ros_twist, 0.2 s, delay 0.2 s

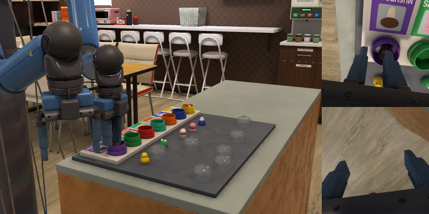R 515 -251 940, 0 0 -100, 56 83 0, 94. L 425 -24 871, 0 0 -100, 0 100 0, 28. Base. Camera 1062 -729 1226, -54 80 -27, 83 56 -1

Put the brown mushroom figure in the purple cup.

right_twist: {linear: {x: 0.000, y: 0.000, z: 0.000}, angular: {x: 0.00, y: 0.00, z: 0.00}}
right_gripper: {position: 0.094}
left_twist: {linear: {x: 0.000, y: 0.062, z: 0.012}, angular: {x: 0.00, y: 0.00, z: 0.00}}
left_gripper: {position: 0.028}
cmd_vel: {linear: {x: 0.000, y: 0.000}, angular: {z: 0.00}}
